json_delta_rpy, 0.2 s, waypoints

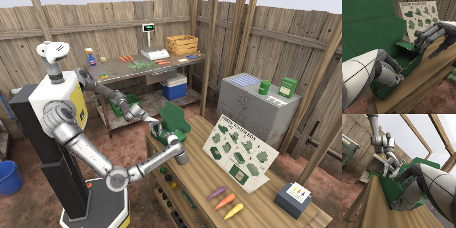R 619 -125 949, -4 62 -79, -5 78 62, 63, tips 12 11 134, 25 91 136, 10 88 135, -11 92 131. L 561 -2 928, 6 -49 -87, -100 -8 -2, 0, tips 18 -46 134, 24 -63 137, 7 -58 135, -11 -50 129. Base. Camera 443 -1024 1822, 17 80 -57, 98 -21 0

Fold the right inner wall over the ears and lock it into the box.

{"right": {"position": {"x": 3.8, "y": 1.8, "z": -1.1}, "rotation": {"roll": -0.3, "pitch": 0.3, "yaw": -0.2}, "grip": 0.66, "thumb": {"thumb_x": -0.3, "thumb_y": 0.8, "thumb_z": 0.2}, "index": {"index_x": 0.0, "index_y": 0.2, "index_z": 0.0}, "middle": {"middle_x": -6.8, "middle_y": 10.0, "middle_z": 1.9}, "ring": {"ring_x": 0.0, "ring_y": 0.2, "ring_z": 0.0}}, "left": {"position": {"x": -5.9, "y": -2.7, "z": -9.7}, "rotation": {"roll": -0.3, "pitch": 1.2, "yaw": -1.0}, "thumb": {"thumb_x": 2.0, "thumb_y": -36.0, "thumb_z": -21.0}, "index": {"index_x": -4.2, "index_y": 29.9, "index_z": -14.4}, "middle": {"middle_x": -1.4, "middle_y": 11.7, "middle_z": -6.2}, "ring": {"ring_x": 0.0, "ring_y": 0.9, "ring_z": 0.0}}, "base": {"forward": 0.6, "left": 0.3, "turn_left": 0.0}}
